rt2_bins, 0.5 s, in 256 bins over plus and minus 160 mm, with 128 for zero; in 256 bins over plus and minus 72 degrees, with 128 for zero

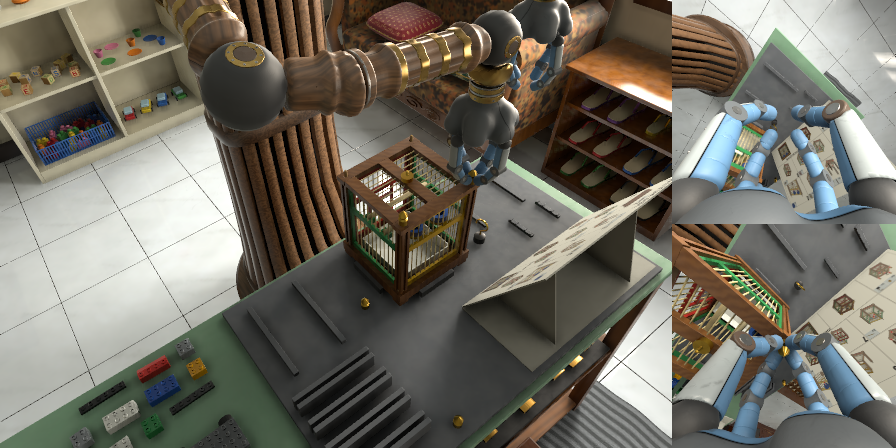R 571 93 289, 0 0 -100, 100 0 0, 12, tips 0 -16 178, 16 1 179, 0 16 179, -16 0 179. L 459 363 341, 0 0 -100, 9 100 0, 36, tips 0 28 179, 28 0 179, 0 -28 179, -28 1 178. Base. Camera 1054 -528 973, -58 35 -73, 58 81 -7

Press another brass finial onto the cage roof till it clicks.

0 128 128 142 128 128 128 213 128 119 128 137 128 128 128 137 128 119 128 128 128 128 128 128 128 128 208 128 128 128 128 128 128 128 128 128 128 128 128 128 128 128
